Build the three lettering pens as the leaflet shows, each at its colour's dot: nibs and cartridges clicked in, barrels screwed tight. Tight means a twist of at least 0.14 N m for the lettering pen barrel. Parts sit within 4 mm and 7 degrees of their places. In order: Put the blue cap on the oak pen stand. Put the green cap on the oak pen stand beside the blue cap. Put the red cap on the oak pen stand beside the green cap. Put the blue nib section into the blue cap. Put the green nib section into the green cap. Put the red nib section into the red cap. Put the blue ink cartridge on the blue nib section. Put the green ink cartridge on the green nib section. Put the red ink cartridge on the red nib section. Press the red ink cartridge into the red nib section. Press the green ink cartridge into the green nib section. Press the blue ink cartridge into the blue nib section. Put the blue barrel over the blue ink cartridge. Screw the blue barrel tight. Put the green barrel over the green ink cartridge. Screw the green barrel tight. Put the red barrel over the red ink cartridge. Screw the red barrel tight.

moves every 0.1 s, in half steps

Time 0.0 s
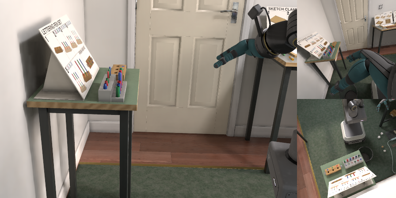C520 R544542448421558519530509595081t513490603i518589604m503590605e636556440

R500502503
Rm500499500
Ri498500500m500484499
Ri496500500m500463488
Ri496500500m501453468
Ri497500500m502464463
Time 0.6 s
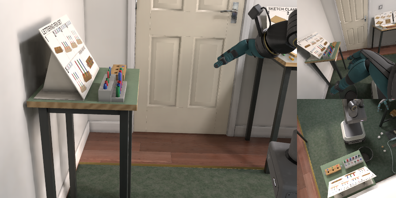C520 R544542448421558519530509595065t513490603i514589604m504545585e636556440

Rm501484473
hold
Rm500498494
Rm500499496
Rt500506501i500495501
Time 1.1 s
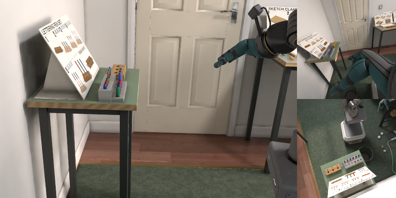C520 R544542448421558519530509595060t513490603i513589604m505536564e636556440

Rt500511501i500489501
Rt500512501i500488501
Rt500513500i500487500
Rt500512500i500487500
Rt500512500i500488500
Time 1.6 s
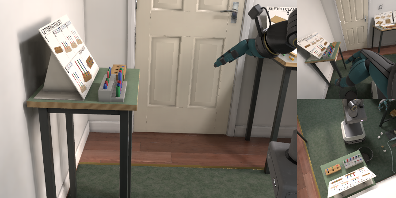C520 R544542448421558519530509595032t513508605i513569605m505536563e636556440

Rt500513500i500488500
Rt500511500i500490500
Rt500508500i500495500
Rt500502500i500496500
Ri499500500
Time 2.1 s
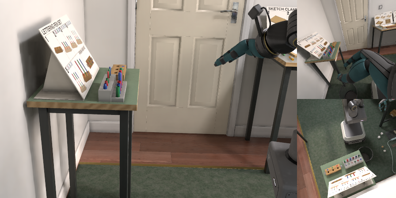C520 R544542448421558519530509595015t513520605i513558605m505536563e636556440

Rt501512497i501486497m500501498
Rt500502500i500499500m500501500
Rt501512497i502488497m500500499
Rt499496501i499505501m500500501
hold
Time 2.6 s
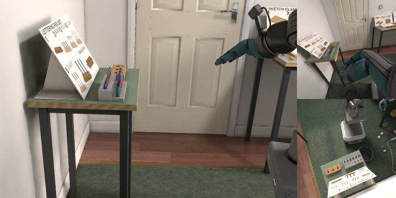C520 R544542448421558519530509595005t513526604i514551604m505537562e636556440

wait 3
R499504504i500501500
R497504506
hold
R499504504
hold
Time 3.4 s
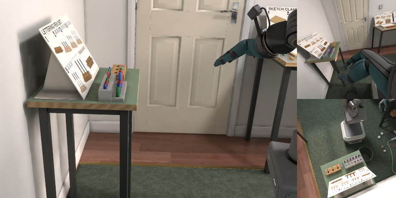C520 R544542448421558519530509595012t512522604i513556605m505537563e636556440

hold
hold
hold
B503496501
B507490503
B512483505
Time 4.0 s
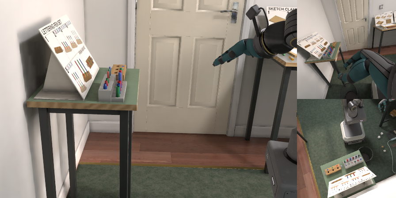C520 R543542451421558519529509595012t512522604i513556605m505537563e636556442

B517476507
B522470509
B527464511
B531459512
B534454514
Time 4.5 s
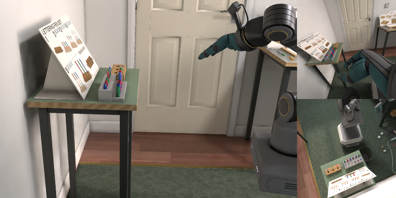C520 R535542466420558516526509596012t512522604i513556605m505537563e629556460

B537449515
B540446516
B542443517
B543441518
B544439518
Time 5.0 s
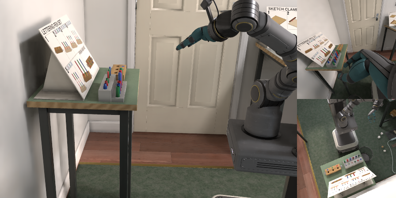C520 R523542492419558511520509598012t512522604i513556605m505537563e617556490

B545439518
B545440518
B544441518
B543442517
B541445516
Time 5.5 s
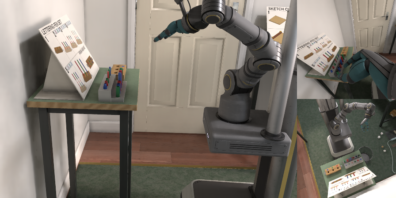C520 R507542518419558506514509599012t512522604i513556605m505537563e601556522

B538449515
B534453514
B531458513
B527463511
B523469510
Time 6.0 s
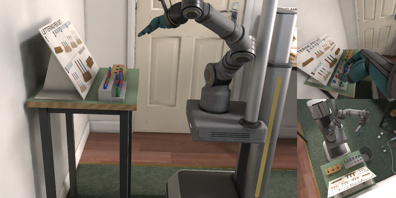C520 R494542536419558502509509599012t512522604i513556605m505537563e588556546

B518475508
B513482505
B508489503
hold
hold
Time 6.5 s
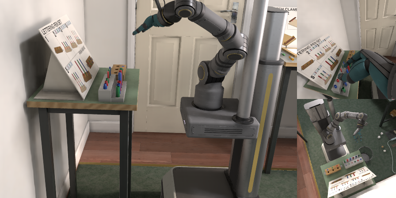C520 R490542541419558501508509599012t512522604i513556605m505537563e583556554

hold
hold
hold
R499500504
R500494508501494496500
R502480516503486491500
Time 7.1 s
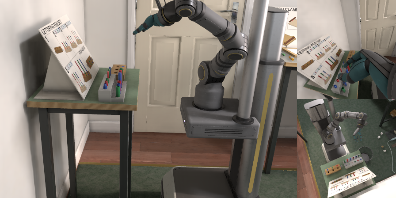C520 R491542541419559500506509599012t512522604i513556605m505537563e583555554

R504466528505476483500
R504452542508466477500
R501444559512454470500e510446559
R496444576516444466500e507440573
R487452592520434461500e504436586
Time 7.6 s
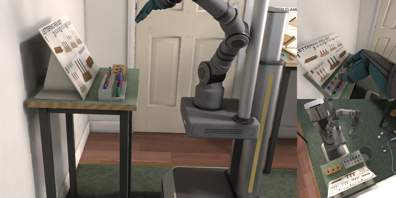C520 R492532551434574483478503598012t512522604i513556605m505537563e585546564

R480464597530424460500e500436599
R477484585546414463500e501442603
R475506561563404469500e503454602
R468528539574398474500e497464596
R458550521583394477500e482470588
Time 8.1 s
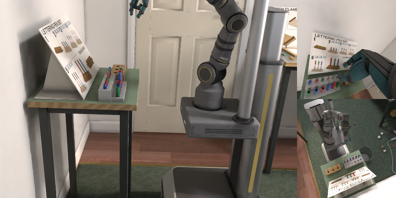C520 R488531565468593485423483561012t512522604i513556605m505537563e586535584

R449568504587394478500e469476579
R446584487589396479500e459480566
R448594473589398482500e450486552
R454596462583404485500e450490538
R461594454576412490500e451496525
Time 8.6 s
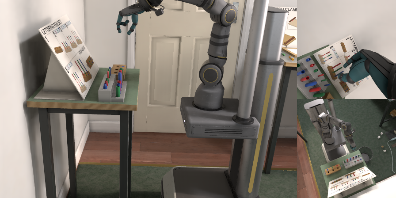C520 R478548563477594527403482481012t512522604i513556605m505537563e578531598

R471582453565424493500e456498514
R481570457552438494500
R488552466537454496500
R492534479524472498500
hold
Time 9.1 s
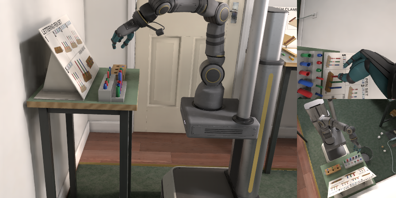C520 R474559556467583545418498443012t512522604i513556605m505537563e571531600

hold
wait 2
R499508501
R499524501e500518500
R499542501e501536501
R499560501e501550501
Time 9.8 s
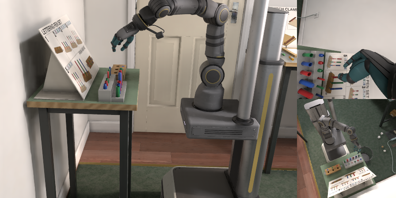C520 R474562555466582546418498443012t512522604i513556605m505537563e571533600

R499562501e501554501
R500560503e501554501
R500556503e500554500
R499548501e499554501
R499532501e497542500
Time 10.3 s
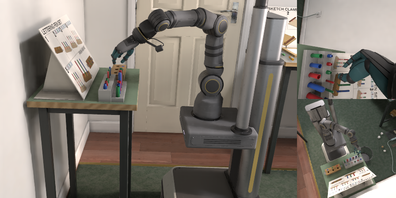C520 R474574555466582546418498443012t512522604i513556605m505537563e571544600

Re497526500
hold
hold
hold
R500504500
R503510500500502500500
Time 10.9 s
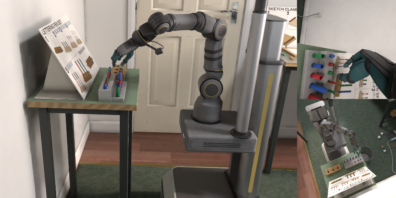C520 R474576555466582546418498443012t512522604i513556605m505537563e571547600

R503542500
R501578499
R500592500
R500582500
R501552501
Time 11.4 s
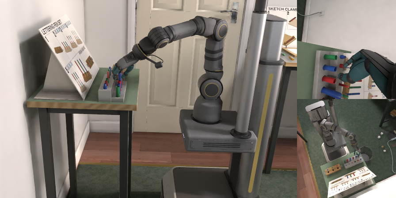C520 R474590555467582546418498443012t512522604i513556605m505537563e571547600

hold
hold
hold
hold
R496514502
R496524502
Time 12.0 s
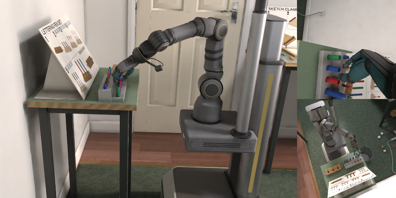C520 R474592555467582546418498443012t512522604i513556605m505537563e571547600

R496530502
R499530501t500503500i499498500
R499522501t500505500i500496500
R499516501t500505500i500496500
Rt500505500i500495500
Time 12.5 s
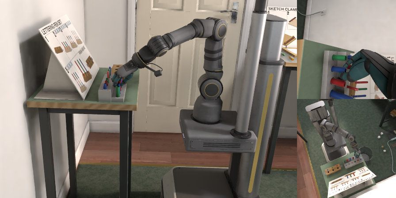C520 R474597555467582546418498443006t513526605i513553605m505537563e570547599

Rt500505500i500495500
Rt500501500i500499500
Rt501504498i501496498m500500499
Rt501507498i501494498m500500497
Rt501507498i501494498
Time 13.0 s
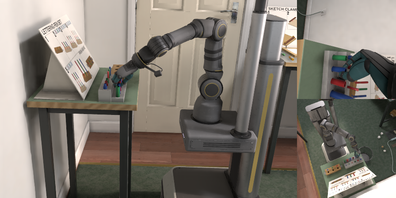C520 R474597555467582546418498443004t513527604i513551605m505537561e570548599

Rt501507498i501493498m500500497
Rm500500497
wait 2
R499482501m500500497
R499458501
R499428507
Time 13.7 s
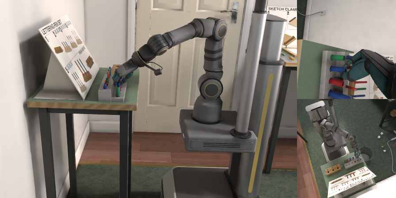C520 R474594555467582546418498443004t513528604i513551605m505537556e571547600

R499410516
R497404541
R495408569
R493434601
R490458620501500501500
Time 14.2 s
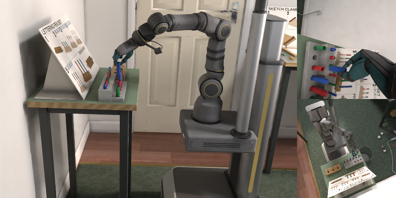C520 R473576564467582546418498443004t513528604i513551605m505537555e576547600

R488482632
R489494636
R488500638
R489502639
R489502639501502499500
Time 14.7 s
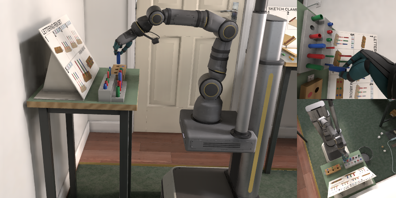C520 R471573592466582546418498443004t513528604i513551605m505537555e583548602

R489502639
R488502638
R488504638
R489508636
R489518633501500501500
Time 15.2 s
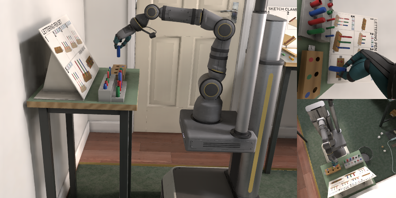C520 R469573620467582546417499444004t513528604i513551605m505537555e581548605

R490542620
R491568602
R495580569
R497576541
R499554516
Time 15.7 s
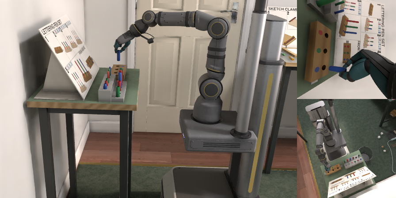C520 R468585640466582547418498443004t513528604i513551605m505537555e577547607

hold
hold
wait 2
R499502501
hold
R497506500499500504500
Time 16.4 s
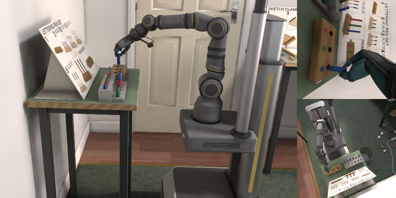C520 R468588640466582547418498443004t513528604i513551605m505537555e577547607

R494508500497500509500
R496510499497500509500
R496512502
R499514501
R499516501
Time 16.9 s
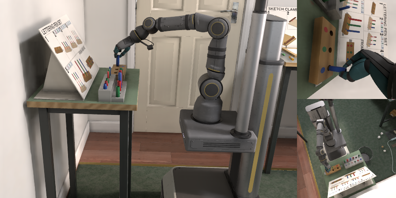C520 R467590640463581546418494444004t513528604i513551605m505537555e578547608

R499522501
R499530501
R499534501
R500530500
R500522500
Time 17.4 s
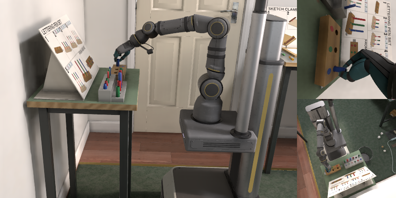C520 R467595640463581546418494444004t513528604i513551605m505537555e577547608

hold
hold
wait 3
Rt501505499i501495499m500500499
R499500501t500502500i500498500
Rt500499500i500501500m500500501
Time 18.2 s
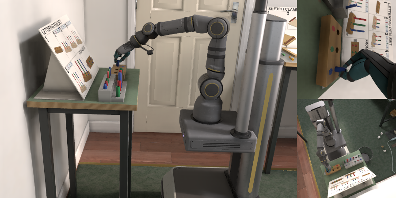C520 R467595640463581546418494444005t513527605i513552606m505537554e577547608

Rt500499500m500500501
Rt500498500i500502500
Rt500498500i500503500
Rt500496500i500504500
Rm500500502
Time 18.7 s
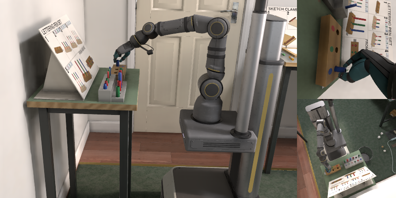C520 R467595640463581546418494444010t512524605i513556605m505537556e577547608

Rt500497500m500501503
Ri499501500m500501503
R500488497m500501503
R500464494m500500502
R501444473m500500502
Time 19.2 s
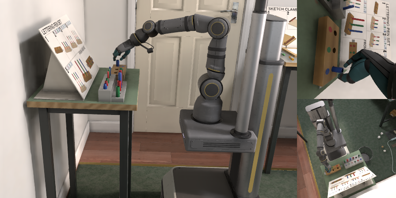C520 R467592639463581546418494444013t512522605i513557605m505538560e578547608

R504438438
R507448402
R508468378m500500501
R509486368
R509498363500500497500
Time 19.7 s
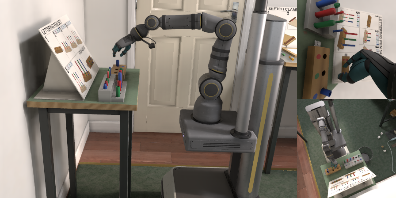C520 R469583618463581546418495444013t512522605i513557605m505538561e583548605

R511502361m500499501
R511502361
R509504363
R509504363500500497500m500500501
R509502363
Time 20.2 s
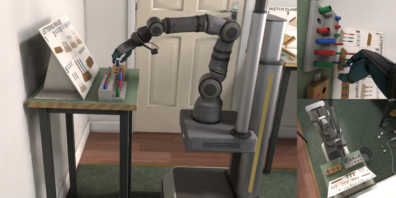C520 R471583589465581547417496444013t512522605i513557605m505537562e585548600

R511502361
R511502361
R511504361499500499500
R509510363
R508520367500500497500
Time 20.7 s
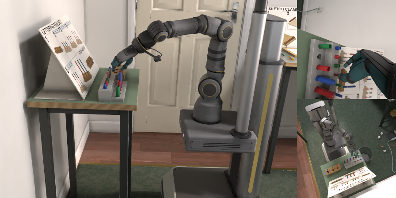C520 R473584560466581547417498444013t512522605i512557605m505537562e576548598

R507534385499498499500
R504548418
R503546453
R501534479
hold
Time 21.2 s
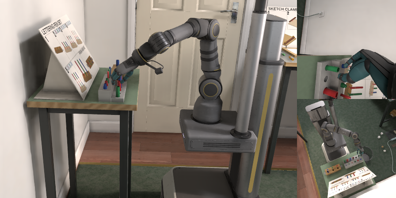C520 R474591546466581547417498444013t512522605i512557605m505537562e563548599

hold
hold
hold
R499512504
R500522506501500499500
R500528506
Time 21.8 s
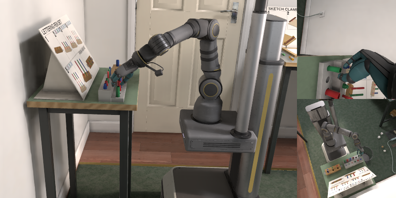C520 R474593546466581547418498443013t512522605i512557605m505537562e563548599

R500528503t500503500i500497500
R499522501t500505500i500494500
Rt500505500
R499508501t500505500i501494500
Rt500505500i501494500
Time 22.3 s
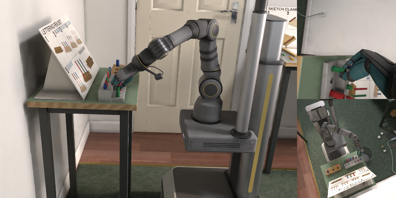C520 R474596547466581547418499443005t512526605i513552606m505537563e562548599

Rt500502499i500497499
Rt501505498i501494498m500500498
Rt501507497i501493497m500500497
Rt501508498i501493498
Rm500500497
hold
Ri501493498m500500497
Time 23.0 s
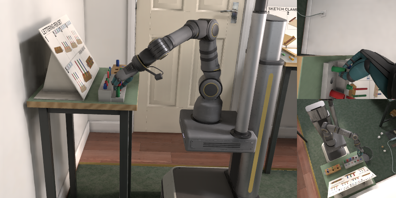C520 R474596546466581547418499443004t513527604i513550606m505537558e562548599

hold
R499492501
R500470503m500500498
R499442507
R498416514
R495406537
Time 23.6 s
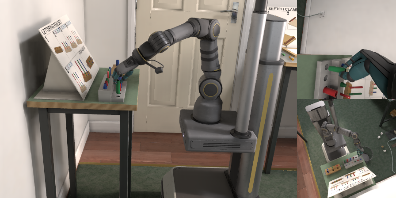C520 R474589547466581547418499443004t513527604i513550606m505537555e564548599

R493410568
R491432599
R490458620
R486480633
R486492639499502499500
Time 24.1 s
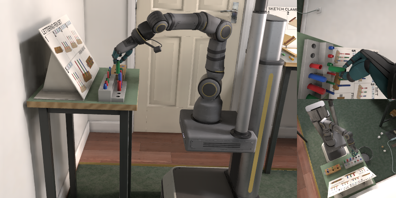C520 R473575566466582547418499443004t513527604i513550606m505537555e577548598

R487500642
R487502642
R487502642
R487502642500500500500
R488504643
